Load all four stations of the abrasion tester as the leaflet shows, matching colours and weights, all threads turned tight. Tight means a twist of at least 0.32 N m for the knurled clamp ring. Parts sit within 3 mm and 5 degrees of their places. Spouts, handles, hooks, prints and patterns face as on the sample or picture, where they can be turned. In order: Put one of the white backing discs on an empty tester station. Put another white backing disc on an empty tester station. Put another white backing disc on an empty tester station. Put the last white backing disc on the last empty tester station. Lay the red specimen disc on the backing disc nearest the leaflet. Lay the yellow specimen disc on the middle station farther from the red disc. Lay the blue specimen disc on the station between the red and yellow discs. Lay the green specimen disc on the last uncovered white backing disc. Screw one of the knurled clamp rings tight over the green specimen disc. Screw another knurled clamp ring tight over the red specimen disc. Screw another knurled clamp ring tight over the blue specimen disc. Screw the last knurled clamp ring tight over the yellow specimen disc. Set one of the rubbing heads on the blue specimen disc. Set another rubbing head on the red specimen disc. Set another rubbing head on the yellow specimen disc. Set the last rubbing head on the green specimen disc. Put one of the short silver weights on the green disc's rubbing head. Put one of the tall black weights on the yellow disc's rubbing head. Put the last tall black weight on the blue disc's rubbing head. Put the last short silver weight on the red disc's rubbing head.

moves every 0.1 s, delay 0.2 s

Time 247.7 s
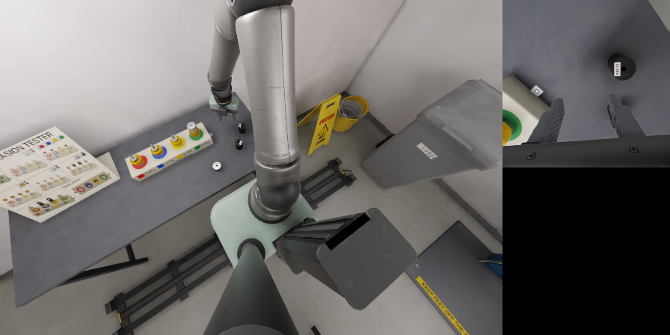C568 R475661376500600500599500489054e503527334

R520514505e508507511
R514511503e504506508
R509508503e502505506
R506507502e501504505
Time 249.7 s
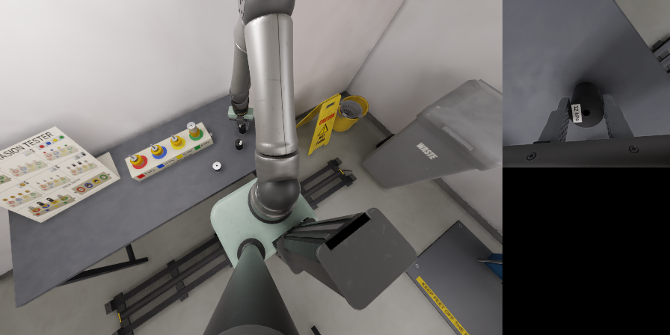C568 R487678379500600500599500489038e505537347

R493465497500490500500
R485457495500479500500
R475458491501469500500
R467463488500462500500
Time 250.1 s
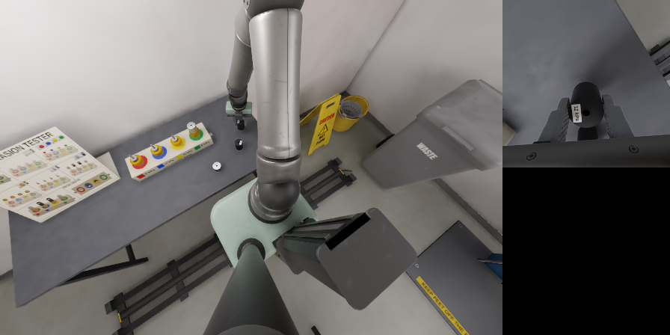C568 R484665378500600500600500505038e508529338

R462469486500459500500
R459473486500458500500
R456478485500458500500e497498496
R455481485500458500500e496501501
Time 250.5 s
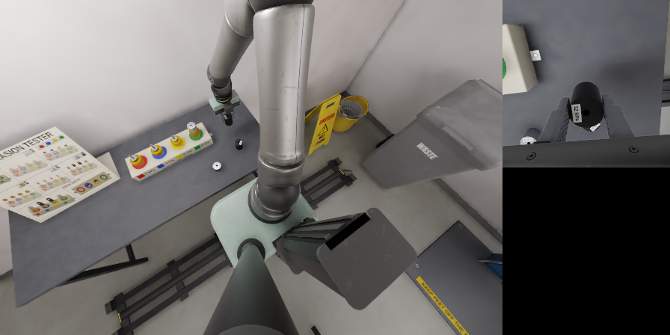C568 R467651372500600500578500562038e508523330

R455483484500459500500
R454485483500459501500
R453488483500459501500
R453490484500458500500
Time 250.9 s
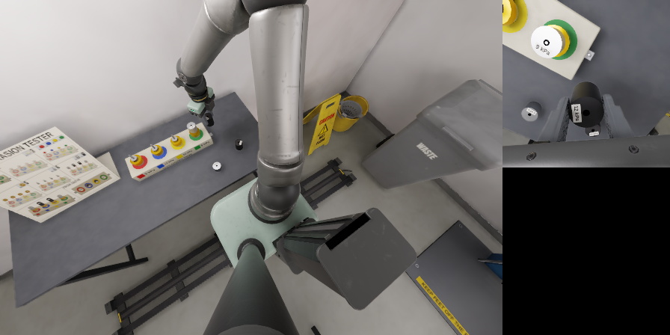C568 R447644365500600500525500597038e505524331

R453492483500458500500
R454494483500460500500
R458497485500465500500e482518517
R464499487500472501500
